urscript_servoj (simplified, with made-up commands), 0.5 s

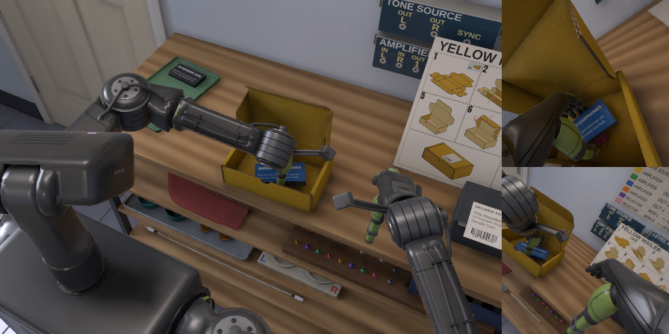R joints 81 88 -66 127 85 -55 32, 424 -292 925, 13 22 -97, 96 22 18, 96, tips 15 -12 123, 21 106 124, 4 106 125, -13 107 122, -28 103 103. L joints 96 -1 -102 83 64 -94 110, 509 -52 808, -2 4 -100, -90 -43 0, 65, tips 15 -7 124, 21 -87 126, 4 -87 125, -13 -87 122, -28 -89 109. Torso joints 269. Base. Camera -146 -391 1704, 55 35 -76, 48 -88 -6
right: servoj([1.4082, 1.5431, -1.1510, 2.2186, 1.4791, -0.9664, 0.5619])
right: rq_move(0)
right: set_thumb([0.015, -0.012, 0.123])
right: set_index([0.021, 0.106, 0.124])
right: set_middle([0.004, 0.106, 0.125])
right: set_ring([-0.013, 0.107, 0.122])
right: set_little([-0.028, 0.103, 0.103])
left: servoj([1.6803, -0.0187, -1.7757, 1.4492, 1.1135, -1.6388, 1.9161])
left: rq_move(83)
left: set_thumb([0.015, -0.007, 0.124])
left: set_index([0.021, -0.087, 0.126])
left: set_middle([0.004, -0.087, 0.125])
left: set_ring([-0.013, -0.087, 0.122])
left: set_little([-0.028, -0.089, 0.109])
set_torso([0.269])
set_base([0.000, 0.000, 0.0000])

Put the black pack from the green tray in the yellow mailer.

right: servoj([1.4086, 1.5428, -1.1507, 2.2196, 1.4783, -0.9673, 0.5633])
right: set_little([-0.028, 0.105, 0.102])
left: servoj([1.7780, 0.0494, -1.6711, 1.5934, 1.1962, -1.7642, 1.9281])
left: rq_move(85)
left: set_thumb([0.014, -0.007, 0.124])
left: set_index([0.021, -0.086, 0.126])
left: set_ring([-0.013, -0.086, 0.122])
left: set_little([-0.027, -0.088, 0.109])
set_base([0.000, 0.000, 0.0001])
